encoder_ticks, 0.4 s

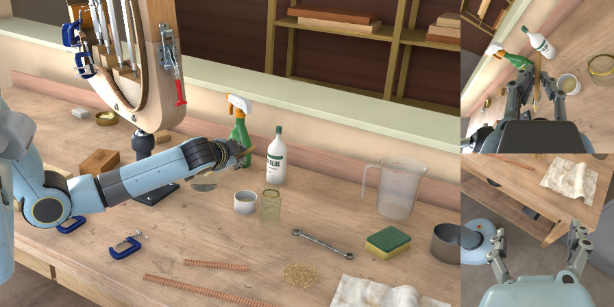R joints 5 37 80 92 -71 89, 470 -331 946, 37 73 -57, 92 -35 15, 104. L joints 17 -1 87 -49 -55 2, 622 372 1026, 69 61 -39, 21 -69 -70, 11. Torso joints 587. Camera 162 -711 1604, 33 83 -44, 93 -36 2
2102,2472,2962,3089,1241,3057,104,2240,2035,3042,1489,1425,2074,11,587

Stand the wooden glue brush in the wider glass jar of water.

2102,2472,2962,3089,1241,3057,104,2216,2099,3029,1313,1551,2297,9,587
